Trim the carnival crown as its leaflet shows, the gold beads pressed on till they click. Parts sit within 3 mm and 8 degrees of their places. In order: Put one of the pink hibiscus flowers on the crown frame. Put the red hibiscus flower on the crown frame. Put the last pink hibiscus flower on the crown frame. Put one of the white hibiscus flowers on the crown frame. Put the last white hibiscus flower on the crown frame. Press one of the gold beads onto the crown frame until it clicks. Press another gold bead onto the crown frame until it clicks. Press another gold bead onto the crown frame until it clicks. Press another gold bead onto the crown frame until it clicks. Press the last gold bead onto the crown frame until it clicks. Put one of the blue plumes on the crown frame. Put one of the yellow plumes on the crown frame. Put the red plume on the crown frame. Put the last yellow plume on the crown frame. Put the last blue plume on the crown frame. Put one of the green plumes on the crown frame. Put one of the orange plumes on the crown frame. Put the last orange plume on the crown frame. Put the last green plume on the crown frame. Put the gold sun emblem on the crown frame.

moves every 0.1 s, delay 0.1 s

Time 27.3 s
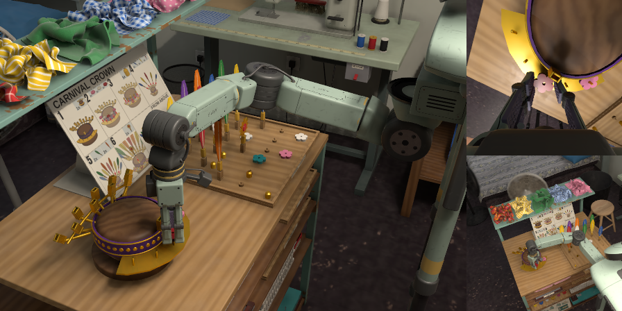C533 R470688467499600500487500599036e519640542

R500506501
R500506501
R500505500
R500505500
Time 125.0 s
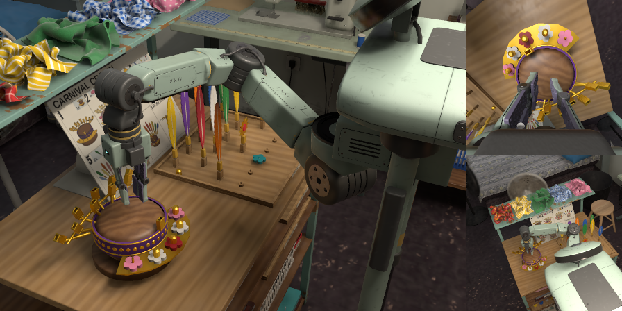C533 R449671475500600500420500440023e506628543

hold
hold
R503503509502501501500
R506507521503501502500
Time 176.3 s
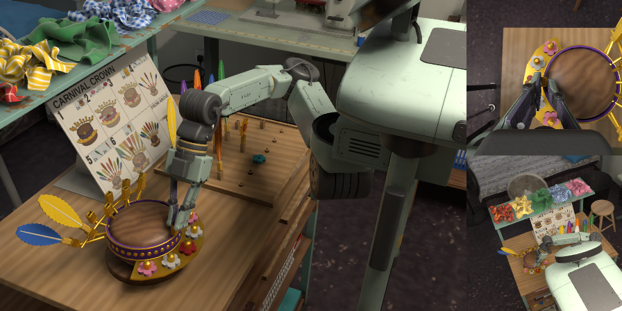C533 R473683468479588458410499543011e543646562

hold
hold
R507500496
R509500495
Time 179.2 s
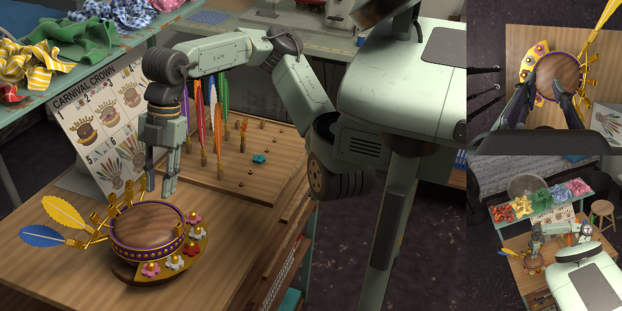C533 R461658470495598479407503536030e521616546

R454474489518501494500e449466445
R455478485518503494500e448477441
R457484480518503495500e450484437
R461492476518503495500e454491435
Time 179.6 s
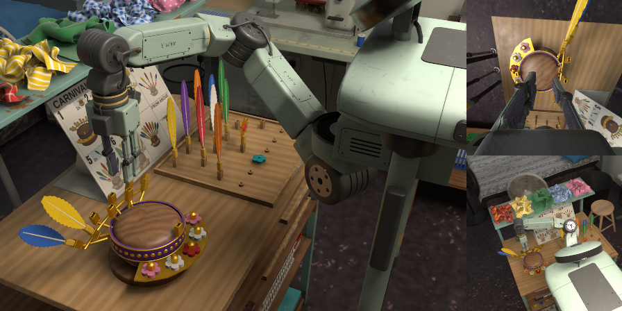C533 R442647466505600504408503538030e500605522

R464500472518503496500e457499434
R468509469515503497500
R474517469511502498500
R481523472
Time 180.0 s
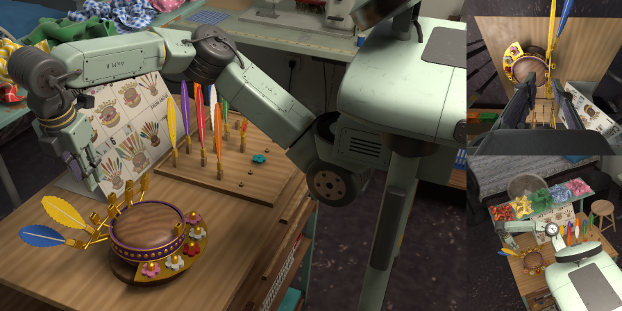C533 R429648454513596525409501542030e484607497

R486525477
R490521483
R494514488
R497507495
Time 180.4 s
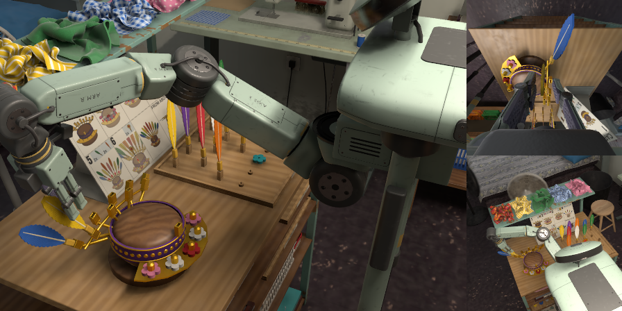C533 R423656444513595528409500542030e479611489

hold
R500501500
hold
hold
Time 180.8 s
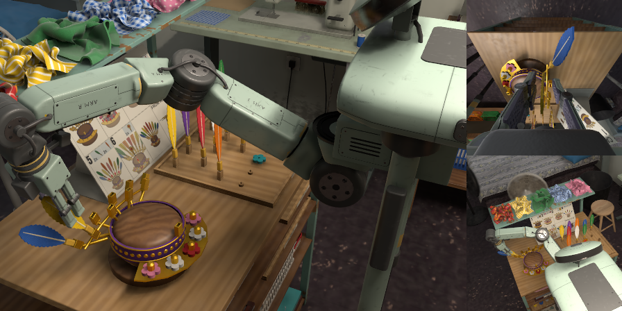C533 R423657444513595528409500542030e479612489

hold
R500500500500500500470
hold
hold
hold
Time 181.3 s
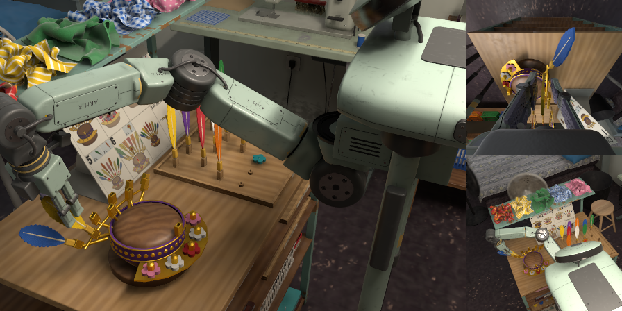C533 R423657444513595528409499542017e479612489

hold
hold
hold
hold
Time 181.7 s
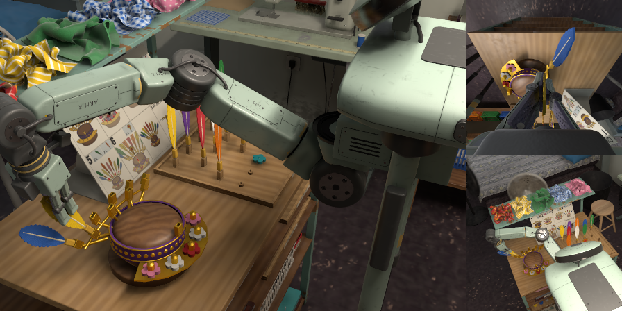C533 R423657444513595528409499542002e479612489

R500499500
R498493496
R496486492
R495483489
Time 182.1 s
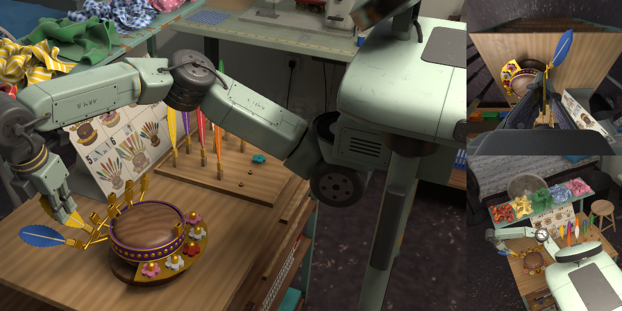C533 R422654442513595528410500543001e479611487

R495485490499500501500
R496489493497500502500
R496492495495499503500
R497492500493499504500
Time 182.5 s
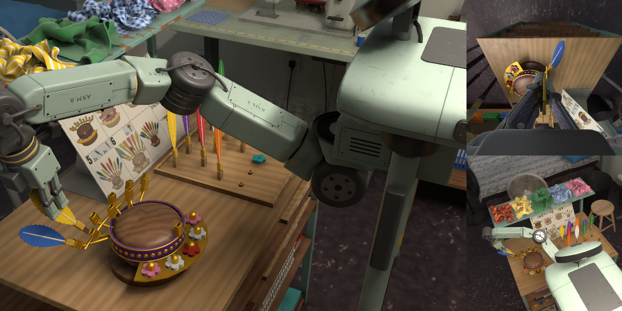C533 R420649439510596524409499542001e479610484

R499489505492500505500
R503483516491500506500
R506479526491500505500
R508485533493500503500
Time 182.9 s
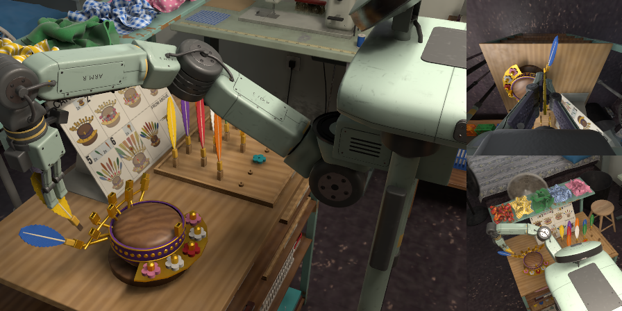C533 R421643445503599513409497542001e484606496

R508495535496501501500
R506505527
R504509517
R502508507500500500500
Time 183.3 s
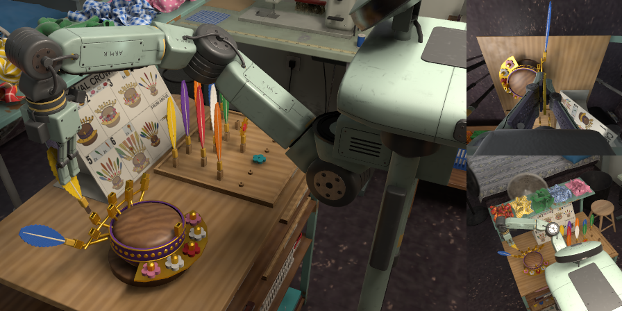C533 R424643456502600509410498543001e489605507

R500504503
hold
R500500500
hold
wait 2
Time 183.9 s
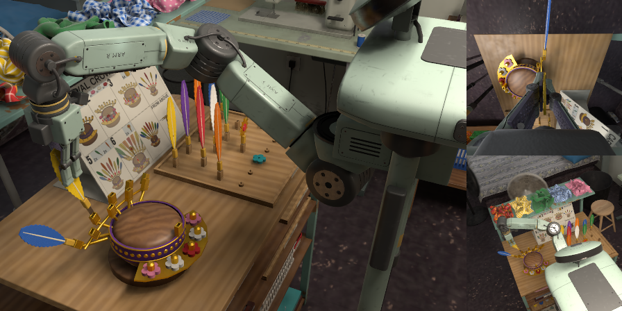C533 R424644457501600509410497543001e490605508

R500501500
R500503501
R500505501
R500506502
R501505502
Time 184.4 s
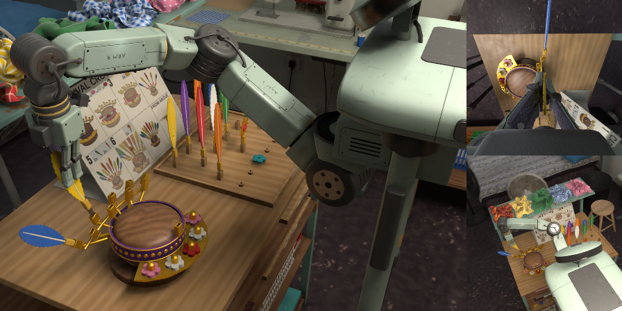C533 R424646457501600509410497543001e490606509

R501505502
R501505502
R501506502
R501505502
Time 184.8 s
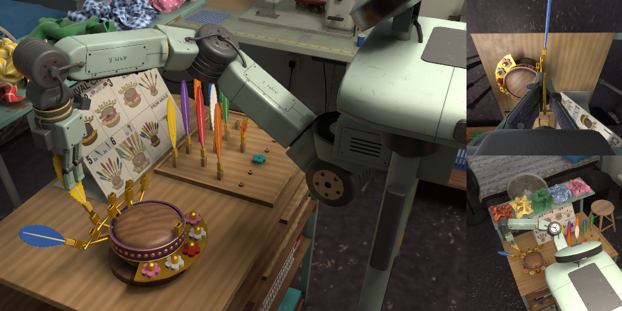C533 R424648458501600509410497543001e490607511

R501505501
R500505501
R500505502
R501505502
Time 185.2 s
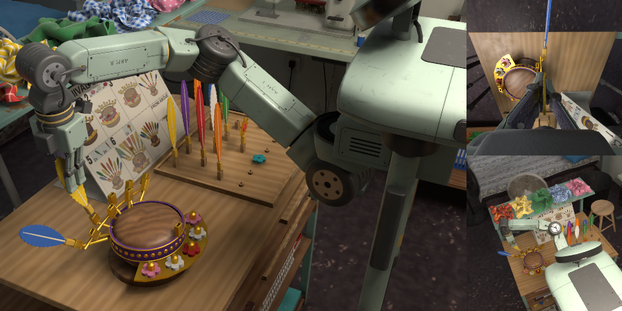C533 R425650459501600509410497543001e490607512

R501505502
R501504502
R500502501
hold
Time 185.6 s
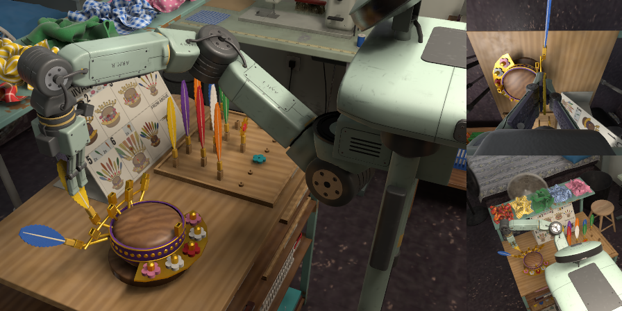C533 R425652459501600509410497543001e491608513

hold
R500500500500500500524
hold
hold
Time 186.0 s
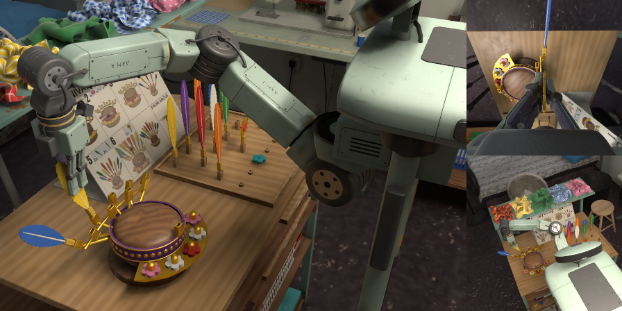C533 R425652459501600509410497543011e491608512

hold
hold
hold
R503499505
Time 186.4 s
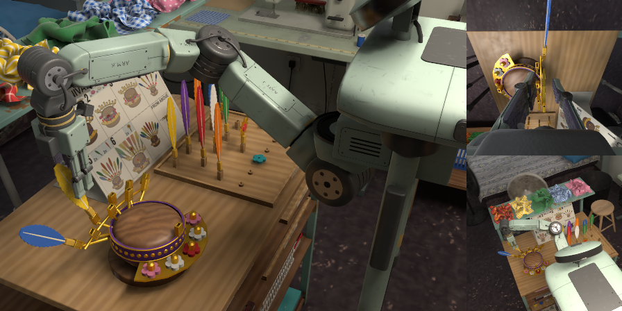C533 R425652459501600509410497543030e491608513

R507497513
R510495519
R512495520
R517498519e515501520
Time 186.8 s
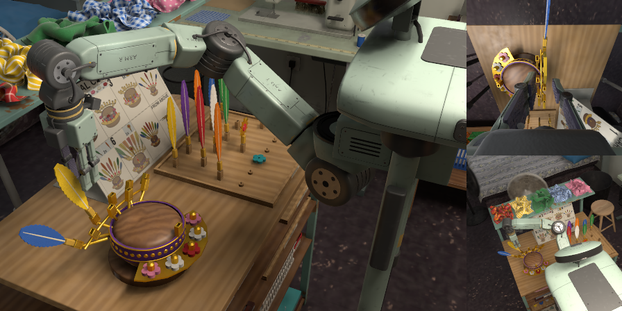C533 R429651466501600509410497543030e495606518

R526500520e517508528
R534500525500500500500e525508534
R541499531499500500500e536503537
R544498536498500500500e543502538
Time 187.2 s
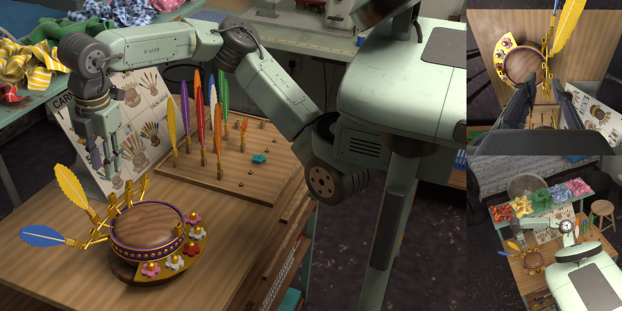C533 R442650476500600508410497543030e506609531

R542495541498500500500e546505537
R535492545497500499500
R528489550495500499500e547506527
R522486552494500500500
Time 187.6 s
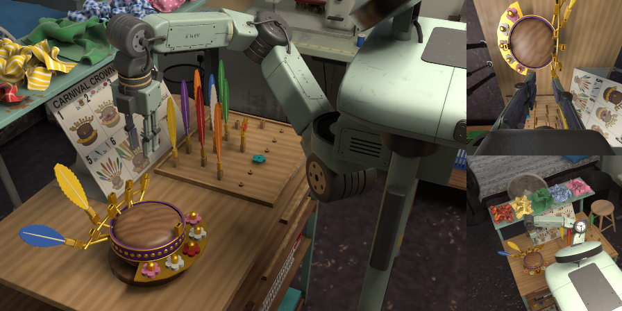C533 R456647494499600504410498543030e525611545

R518484554494501501500
R516483554494501502500
R516484552494500503500
R518485554494500505500
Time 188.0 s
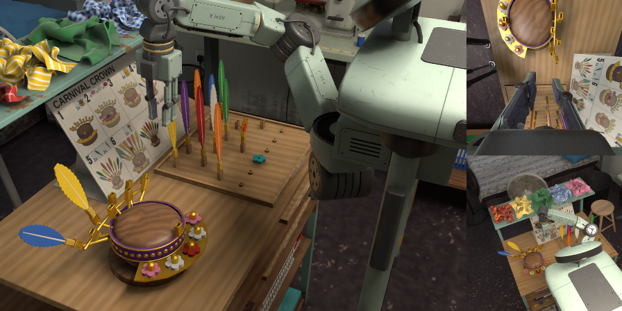C533 R464640516496600494410499544030e542616553

R519488553494500505500
R520492553494500504500e538506506
R520495553495500503500e536499501
R521498555495500502500e529502501
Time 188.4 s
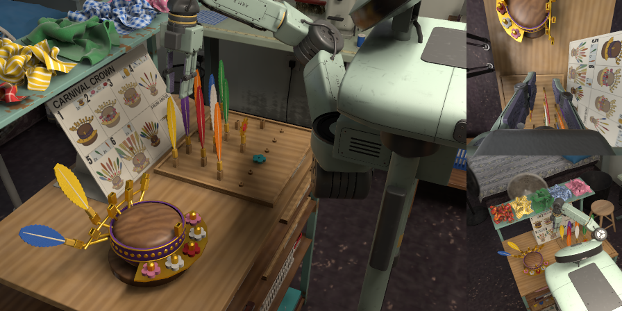C533 R472636539489598485410497544030e558619556

R519502554495499501500e522500499
R518508552495499500500e517502500
R516514544496499500500e511507502
R512523533e512505501
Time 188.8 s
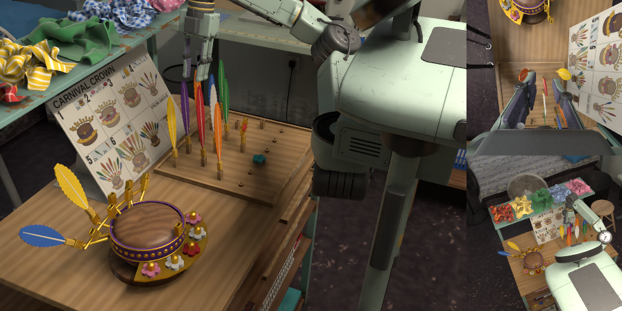C533 R480639560488597477410499543030e565622557

R506530517e514505500
R503534505500500499500
R502537500
R502536500
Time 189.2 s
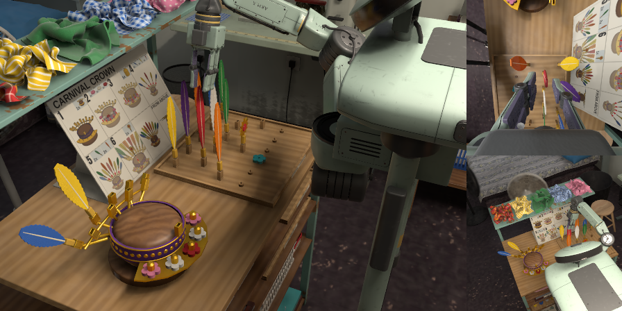C533 R481653564489597476409500542030e570626558

R502529499
R501518499
R500509499
hold
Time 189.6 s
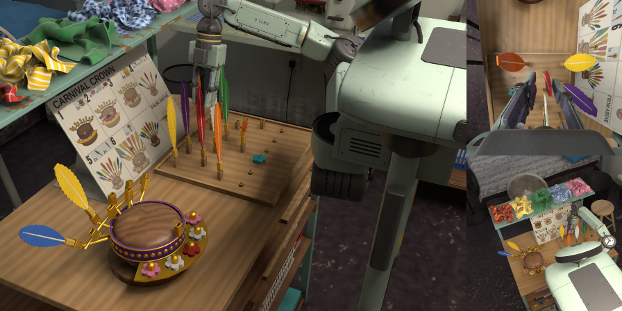C533 R482662564489597476409500542030e572630559

R500500500
hold
hold
R500500500500500500470
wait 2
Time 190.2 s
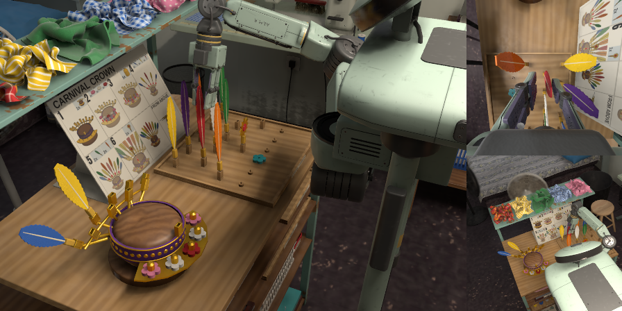C533 R482662564489597477409500542023e572630559

hold
hold
hold
hold
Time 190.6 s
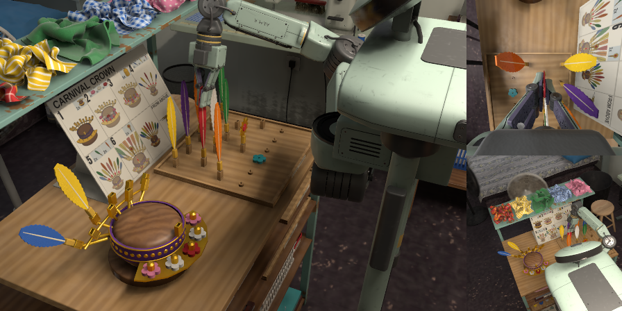C533 R482662564489597477409500542002e572630559

hold
hold
hold
R500495500
R500486500
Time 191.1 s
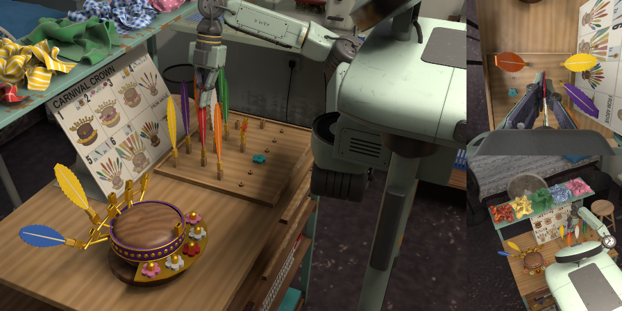C533 R482661564489597476409500542001e572630559

R500479500
R500478499
R497478495
R493476489
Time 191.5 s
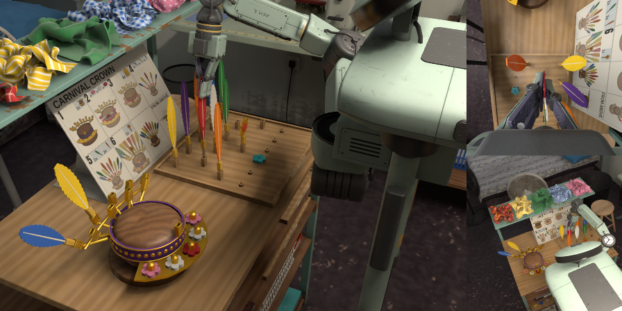C533 R482652563489597476409500542001e570625557

R488473479
R482471469
R478472462
R475474457500500501500
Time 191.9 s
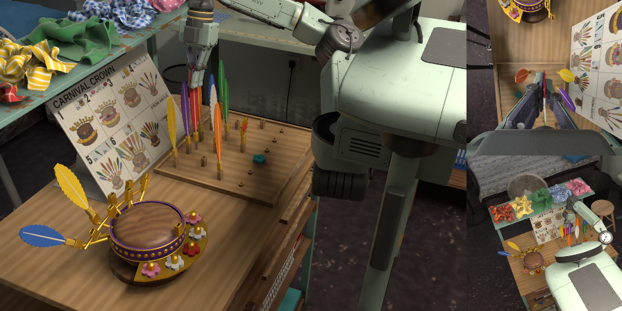C533 R475641552489597477409500542001e564617555

R475477455
R475480454e475485493
R474482453e472487493
R474483454e467496496
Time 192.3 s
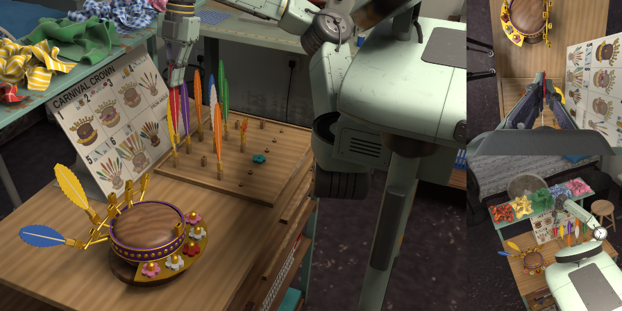C533 R464632532489597477409500542001e553610552

R474483453500500501500e465495494
R474482453e465491489
R473482453e461494488
R474482454e461494486
